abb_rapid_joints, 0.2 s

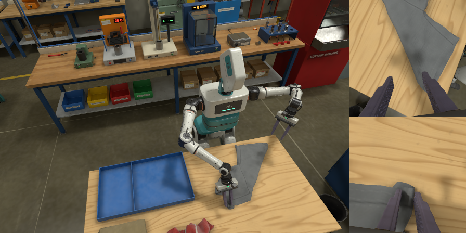R joints 88 29 -102 71 -107 58 -131, 671 -189 21, 43 1 -90, 1 -100 -1, 26. L joints 94 81 -72 123 108 -89 -15, 378 284 202, 17 -30 -94, -87 -50 0, 60. Torso joints 332. Base. Camera 1160 -601 1386, -70 14 -70, 24 97 -4
T_ROB_R: MoveAbsJ [87.8,29.0,-102.2,71.3,-106.7,58.5,-130.7], vmax, fine, tool0;
T_ROB_R: g_MoveTo 26.5;
T_ROB_L: MoveAbsJ [94.1,81.0,-71.8,123.2,108.3,-88.7,-14.8], vmax, fine, tool0;
T_ROB_L: g_MoveTo 60.3;
Set_torso [331.7];
Set_base [0.0,0.0,0.0];

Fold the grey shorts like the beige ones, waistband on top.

T_ROB_R: MoveAbsJ [87.7,28.4,-102.3,70.4,-106.5,58.9,-130.7], vmax, fine, tool0;
T_ROB_R: g_MoveTo 22.5;
T_ROB_L: MoveAbsJ [94.1,80.8,-71.8,123.1,108.2,-88.7,-14.8], vmax, fine, tool0;
Set_base [-0.1,0.0,0.0];
